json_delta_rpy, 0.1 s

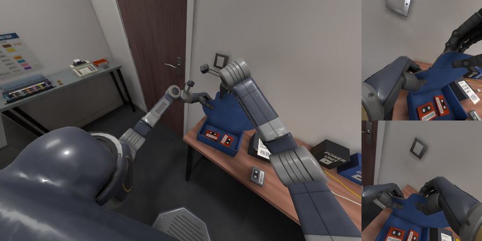R 625 121 253, 20 11 -97, 98 0 20, 20, tips 15 30 124, 21 64 125, 4 64 126, -12 64 122, -27 67 109. L 632 155 151, 0 -86 -50, -100 1 -1, 0, tips 15 -41 124, 21 -53 125, 4 -53 125, -13 -52 122, -27 -51 110. Base. Camera 103 43 600, 58 35 -74, 52 -86 0

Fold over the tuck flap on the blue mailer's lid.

{"right": {"position": {"x": -2.9, "y": 0.1, "z": 0.1}, "rotation": {"roll": 0.0, "pitch": -0.5, "yaw": 0.0}}}
